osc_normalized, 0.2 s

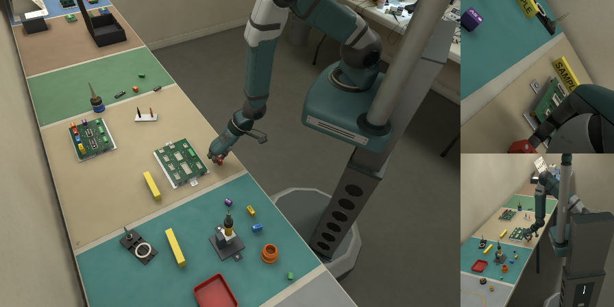R 352 325 29, 22 -10 -97, 41 91 0, 3, tips 15 33 124, 16 59 126, 7 44 74. Base. Camera -47 902 849, 35 -57 -75, -85 -53 1

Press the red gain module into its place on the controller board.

[0.000, 0.000, 0.000, 0.000, 0.000, 0.000, 1.00, 0.007, 0.043, -0.018, 0.014, -0.048, -0.023, 0.003, 0.001, -0.006, 0.000, 0.000, 0.000]
